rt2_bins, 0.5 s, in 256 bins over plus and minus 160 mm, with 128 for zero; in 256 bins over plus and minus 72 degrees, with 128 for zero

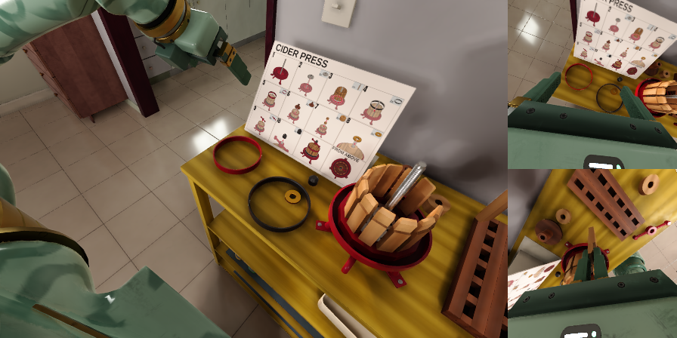R 575 -182 1043, -3 -1 -100, -69 -73 3, 7. L 456 329 1131, 63 0 -77, -1 -100 0, 110. Base. Camera 147 44 1331, 55 37 -75, 55 -83 0

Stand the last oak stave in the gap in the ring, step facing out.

0 108 165 123 132 131 201 254 128 128 128 128 128 128 0 128 128 128
